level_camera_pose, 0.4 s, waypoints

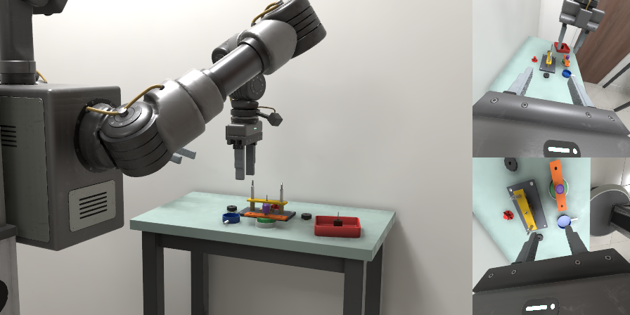R 23 263 1389, 1 100 0, -39 0 -92, 53. L -134 246 1514, 89 26 -37, -38 0 -92, 70. Base. Camera 379, 0 16 99, 100 -1 0
R506566597501600500461500408053 L466561628589526463462500408070 B500500500

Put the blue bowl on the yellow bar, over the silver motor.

R498582592500600500461500408053 L467562628589526463462500408070
